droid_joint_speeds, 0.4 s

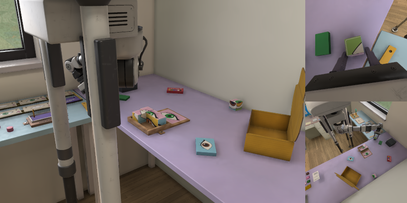R joints -55 92 -120 58 98 -102 163, 430 530 23, 36 -49 -79, -81 -59 0, 54. Torso joints 618. Base. Camera -103 -607 521, 56 74 -38, 80 -60 1

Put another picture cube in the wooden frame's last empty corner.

[0.01, 0.02, 0.02, 0.02, 0.00, -0.02, 0.00, 0.64, 0.000, 0.000, 0.000, 0.000]
